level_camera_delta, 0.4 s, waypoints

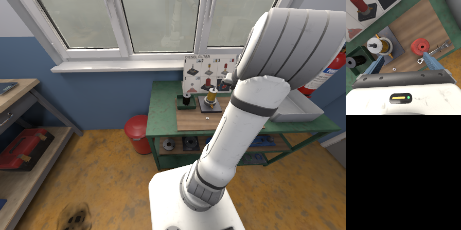R 347 433 559, 15 94 30, 89 1 -46, 110. Camera 640, 0 76 65, 100 0 0

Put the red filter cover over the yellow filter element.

R566553470499515500501
